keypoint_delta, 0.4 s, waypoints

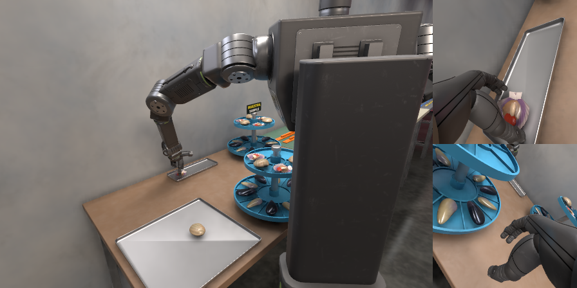R 405 433 888, 0 100 0, -87 0 50, 49, tips 13 9 104, 20 70 105, 5 70 105, -8 34 55, -18 33 50. L -203 541 1069, 0 100 2, 8 2 -100, 69, tips 12 2 105, 20 -80 105, 5 -80 105, -8 -34 55, -18 -33 50. Base. Camera 566, -2 35 94, 100 5 0

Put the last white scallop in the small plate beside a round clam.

R500500500504500497496500502t500500500i500500500m500500500r500500500l500500500 L499504500498500521502500479t500490500i499508500m500510500r500500499l500500500 B500500500
